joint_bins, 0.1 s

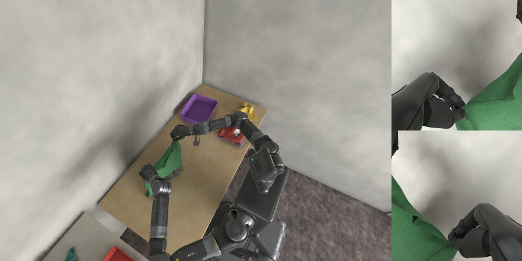R joints 69 41 -58 114 39 -66 46, 548 -99 337, 39 15 -91, 85 33 42, 0, tips 14 43 124, 22 49 125, 4 51 126, -13 47 121, -28 49 109. L joints 82 54 -75 115 45 -54 51, 547 155 336, 39 -14 -91, -86 31 -41, 0, tips 16 -38 125, 22 -52 126, 6 -51 127, -13 -47 122, -27 -49 109. Torso joints 346. Base. Camera 76 456 1383, 30 -52 -80, -87 -50 0

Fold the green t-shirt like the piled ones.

132 125 130 119 131 131 123 0 128 128 128 128 128 128 128 128 128 128 128 128 128 128 128 132 123 129 119 132 129 122 0 128 128 128 128 128 128 128 128 128 128 128 128 128 128 128 128 128 128 128
